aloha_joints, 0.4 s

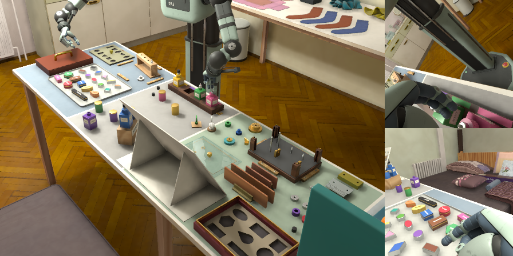R joints 101 77 29 68 -22 -61 -35, 436 -432 117, -15 80 -58, 98 17 -2, 14, tips 12 21 104, 13 58 106, 5 37 62, -9 34 55. L joints 111 27 -27 69 -66 -65 -114, 413 384 100, 0 1 -100, 64 77 1, 38, tips 13 -14 104, 20 -64 105, 5 -64 105, -8 -34 52. Torso joints 742. Base. Camera 1749 1196 942, -69 -47 -56, -57 82 0
[1.931, 0.463, -0.479, 1.199, -1.149, -1.128, -1.988, 0.47, 0.013, -0.014, 0.104, 0.020, -0.064, 0.105, 0.005, -0.064, 0.105, -0.008, -0.034, 0.052, 1.768, 1.349, 0.509, 1.190, -0.390, -1.059, -0.608, 0.18, 0.012, 0.021, 0.104, 0.013, 0.058, 0.106, 0.005, 0.037, 0.062, -0.009, 0.034, 0.055, 0.742, 0.000, 0.000, 0.000]

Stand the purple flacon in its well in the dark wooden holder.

[2.045, 0.463, -0.499, 1.246, -1.179, -1.197, -1.941, 0.45, 0.013, -0.015, 0.104, 0.020, -0.063, 0.105, 0.005, -0.064, 0.105, -0.008, -0.034, 0.055, 1.768, 1.348, 0.509, 1.189, -0.390, -1.058, -0.607, 0.17, 0.012, 0.021, 0.104, 0.012, 0.058, 0.105, 0.005, 0.037, 0.062, -0.009, 0.034, 0.055, 0.742, 0.000, 0.000, 0.000]
